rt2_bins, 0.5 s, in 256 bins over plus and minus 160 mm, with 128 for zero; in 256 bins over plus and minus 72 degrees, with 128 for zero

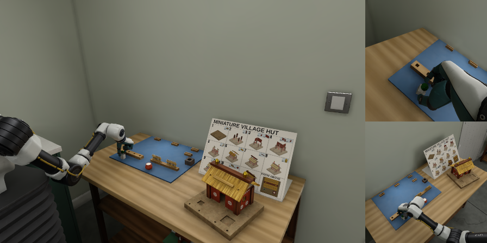R 626 -117 49, 0 25 -97, 100 -1 0, 20, tips 15 23 124, 15 72 125, 6 44 74, -10 41 66, -21 39 60. Base. Camera -376 -933 665, 87 36 -33, 37 -93 -5

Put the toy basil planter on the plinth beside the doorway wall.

0 127 128 120 128 128 128 211 128 131 128 128 123 128 128 128 128 128 128 128 128 128 128 128 128 128
